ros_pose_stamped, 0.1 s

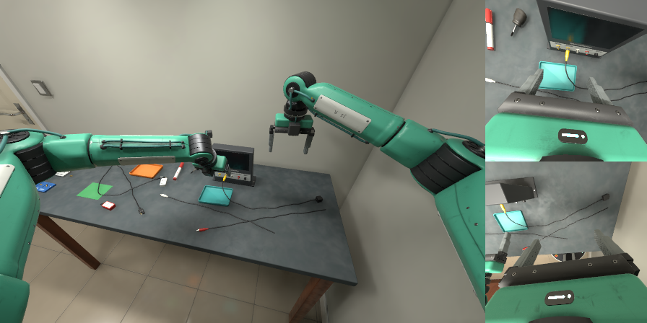R 676 -90 287, 0 0 -100, 0 -100 0, 110. L 666 173 164, 50 -5 -86, -10 -99 0, 90. Camera 143 10 632, 79 9 -61, 11 -99 0
right_pose: {position: {x: 0.6756, y: -0.0900, z: 0.2874}, orientation: {x: 1.000, y: 0.000, z: -0.001, w: 0.001}}
right_gripper: {position: 0.1100}
left_pose: {position: {x: 0.6664, y: 0.1735, z: 0.1641}, orientation: {x: 0.964, y: -0.049, z: 0.262, w: 0.014}}
left_gripper: {position: 0.0898}

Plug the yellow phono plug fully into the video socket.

finished: true
